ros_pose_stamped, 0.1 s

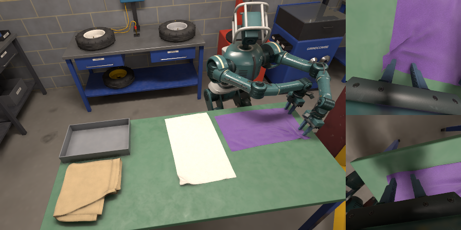R 384 152 838, -5 -16 -99, 97 -24 -1, 36. L 563 95 840, -6 -25 -97, -97 25 -1, 36. Base. Camera 1094 -903 1823, -69 24 -69, 37 93 -5
right_pose: {position: {x: 0.3843, y: 0.1521, z: 0.8384}, orientation: {x: 0.785, y: 0.614, z: -0.067, w: 0.048}}
right_gripper: {position: 0.0355}
left_pose: {position: {x: 0.5628, y: 0.0949, z: 0.8403}, orientation: {x: 0.606, y: -0.784, z: 0.083, w: 0.101}}
left_gripper: {position: 0.0359}
base: {forward: 0.0000, left: 0.0000, turn_left: 0.000}

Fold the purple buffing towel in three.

right_pose: {position: {x: 0.3844, y: 0.1521, z: 0.8374}, orientation: {x: 0.785, y: 0.614, z: -0.067, w: 0.047}}
left_pose: {position: {x: 0.5630, y: 0.0939, z: 0.8393}, orientation: {x: 0.606, y: -0.784, z: 0.083, w: 0.101}}
